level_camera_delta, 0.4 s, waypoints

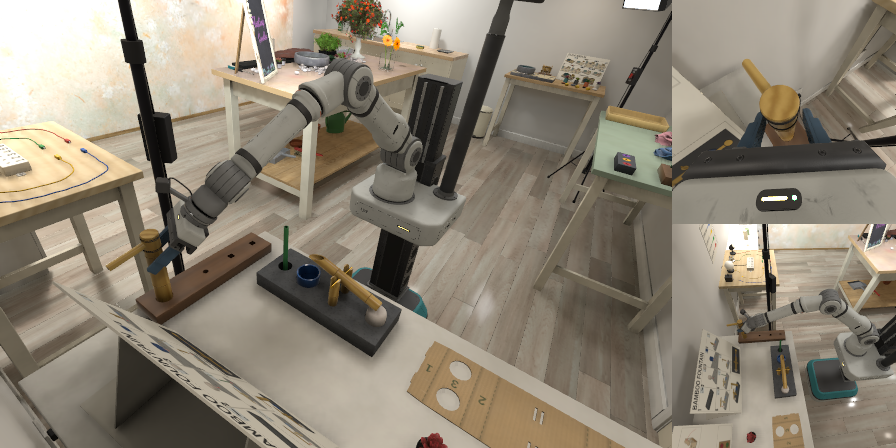R -326 505 557, -65 70 -29, -42 -1 91, 52. Base. Camera 647, 6 56 82, 99 -10 0

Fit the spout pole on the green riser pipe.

R499501499500500501500 B500500500
